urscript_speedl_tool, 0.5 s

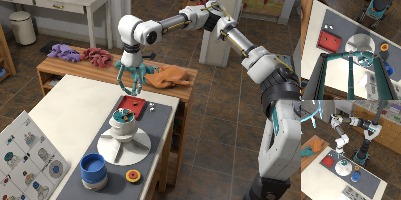R -49 733 946, 0 100 0, -36 0 -93, 10, tips 0 -11 198, 10 6 199, -8 5 198. Base. Camera 979, 2 63 77, 100 -4 0

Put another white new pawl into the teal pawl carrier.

speedl(in_tool([-0.066, 0.161, 0.039, -0.01, -0.01, -0.29]), a=5)
rq_move(255)
set_thumb([0.000, -0.010, 0.004])
set_index([0.012, 0.004, 0.006])
set_middle([-0.013, 0.008, 0.008])
set_base([0.000, 0.000, 0.000])
